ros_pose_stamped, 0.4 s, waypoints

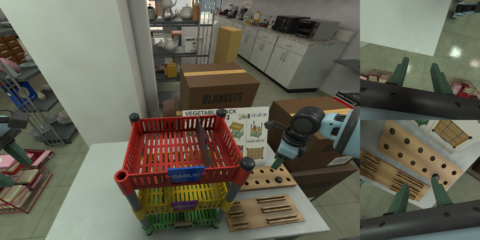R 431 -426 175, -1 1 -100, 69 -73 -1, 45. L 384 347 353, -1 0 -100, -100 4 1, 45. Base. Head -7 40. Camera 155 -11 660, 76 -10 -64, -13 -99 0
right_pose: {position: {x: 0.4305, y: -0.4264, z: 0.1754}, orientation: {x: -0.929, y: -0.369, z: 0.001, w: 0.006}}
right_gripper: {position: 0.0447}
left_pose: {position: {x: 0.3835, y: 0.3469, z: 0.3535}, orientation: {x: 0.694, y: -0.720, z: -0.006, w: 0.004}}
left_gripper: {position: 0.0451}
base: {forward: 0.0000, left: 0.0000, turn_left: 0.000}
head: {pan: -0.127, tilt: 0.697}

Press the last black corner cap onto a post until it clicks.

right_pose: {position: {x: 0.4234, y: -0.4967, z: 0.0711}, orientation: {x: -0.930, y: -0.369, z: 0.000, w: 0.000}}
left_pose: {position: {x: 0.3835, y: 0.3467, z: 0.3536}, orientation: {x: 0.694, y: -0.720, z: -0.006, w: 0.004}}
